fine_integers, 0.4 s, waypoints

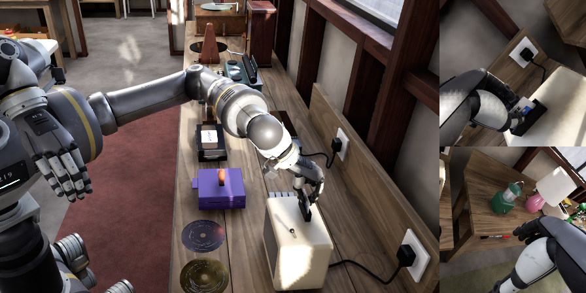R 430 41 1241, 0 0 -100, 100 0 0, 81, tips 13 -10 103, 18 89 104, 3 90 105, -11 90 102, -24 88 86. L 661 458 1053, 4 6 -100, -80 -60 -7, 0, tips 13 -31 105, 20 -44 105, 5 -42 106, -9 -36 47, -19 -35 43. Camera 917 -144 1601, -55 63 -55, 75 66 1
42952,4148,124132,-22207,-22213,12,8060,1252,-1035,10329,1776,8898,10428,330,8962,10528,-1055,8989,10218,-2367,8784,8576,66097,45795,105292,-27476,13651,-120,0,1262,-3068,10468,1953,-4413,10479,481,-4198,10577,-876,-3632,4668,-1863,-3547,4256

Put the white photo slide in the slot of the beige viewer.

42967,4143,124129,-22211,-22213,19,8060,1252,-1034,10329,1776,8898,10428,330,8961,10528,-1056,8989,10218,-2367,8783,8577,66109,45810,105268,-27404,13617,-168,543,1258,-2722,10467,1945,-4855,10463,479,-4608,10568,-902,-3562,4725,-1795,-3455,4255
